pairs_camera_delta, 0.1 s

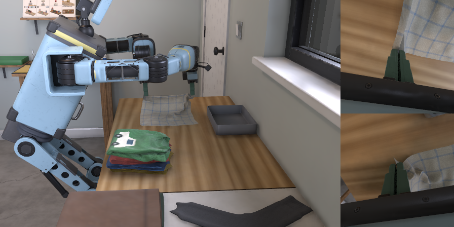R 112 -106 1676, 7 88 47, 5 47 -88, 2. L -122 -101 1658, 4 90 43, 4 43 -90, 2. Base. Camera 602, 0 -93 -36

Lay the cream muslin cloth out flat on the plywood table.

R: position x=+0 y=+0 z=+0 rotation rx=+0.1 ry=+0.0 rz=+0.0 grip=+1 | L: position x=+0 y=+0 z=+0 grip=+2 | base forward=-4 left=-8 turn_left=+0.0
